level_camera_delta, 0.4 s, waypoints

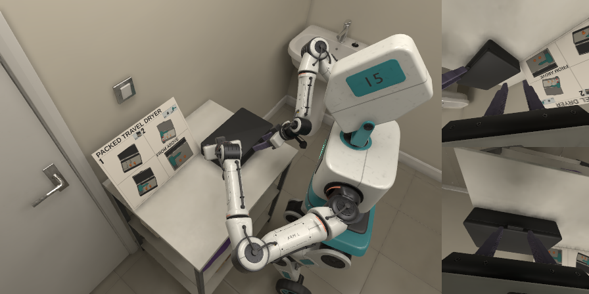R 202 997 832, -46 81 35, -60 0 -80, 68. L -5 885 717, -19 71 68, -96 0 -27, 42. Base. Camera 1106, 2 78 63, 100 -2 0

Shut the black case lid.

R493443506489496485500 L500499500500500500500 B500500500
